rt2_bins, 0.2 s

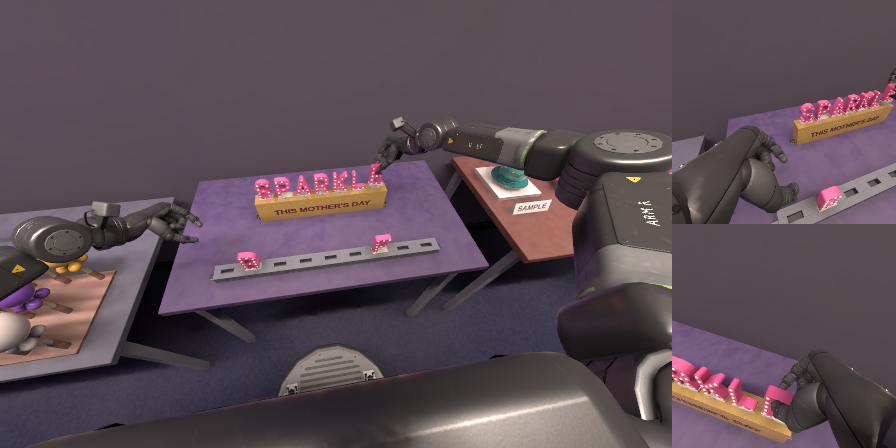R 646 -239 939, 2 43 -90, 100 -4 0, 6, tips 16 32 124, 16 60 125, 7 45 62, -10 43 56, -22 42 50. L 445 290 953, 0 -57 -82, -100 0 0, 19, tips 15 -23 124, 15 -71 126, 7 -44 74, -10 -40 66, -22 -39 59. Base. Head -8 52. Camera 75 -10 1412, 59 -9 -80, -15 -99 0

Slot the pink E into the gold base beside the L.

0 128 128 127 127 124 133 255 128 128 128 128 128 128 128 128 128 128 128 128 128 128 128 128 128 128 128 128 128 206 128 128 128 128 128 128 128 128 128 128 128 128 128 128 128 128 128 128 128 128
